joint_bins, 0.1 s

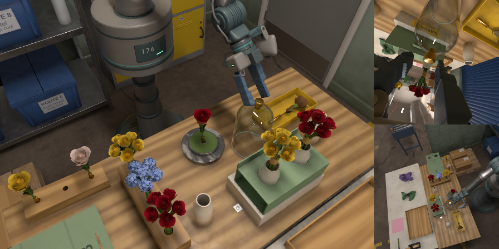R joints -10 37 109 2 -9 -2, 711 117 247, 67 11 -73, -17 99 0, 51. Torso joints 341. Base. Camera 1134 -399 883, -54 32 -78, 52 85 -1

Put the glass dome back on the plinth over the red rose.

129 132 125 125 127 130 144 128 128 128 128
